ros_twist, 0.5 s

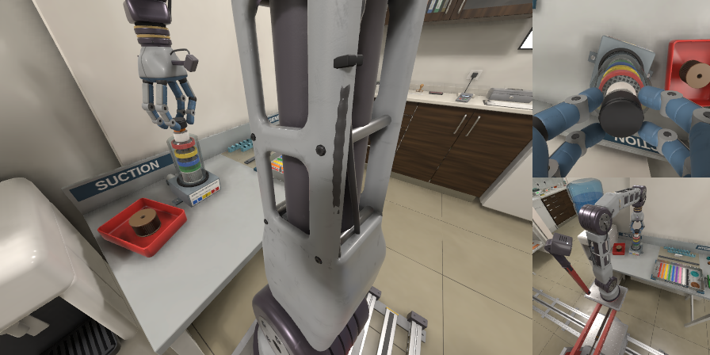R 750 -93 224, 1 0 -100, -32 95 0, 30, tips 18 -23 146, 18 23 146, -18 23 146, -18 -23 146. Base. Camera 304 120 358, 51 -65 -57, -79 -61 0

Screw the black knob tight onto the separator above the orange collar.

twist: {linear: {x: 0.000, y: 0.000, z: -0.001}, angular: {x: -0.02, y: 0.00, z: 1.21}}
gripper: {position: 0.016}
thumb: {thumb_x: -0.001, thumb_y: 0.010, thumb_z: 0.000}
index: {index_x: 0.000, index_y: -0.014, index_z: 0.000}
middle: {middle_x: 0.000, middle_y: -0.013, middle_z: 0.000}
ring: {ring_x: 0.000, ring_y: 0.021, ring_z: 0.000}
cmd_vel: {linear: {x: 0.000, y: 0.000}, angular: {z: 0.000}}
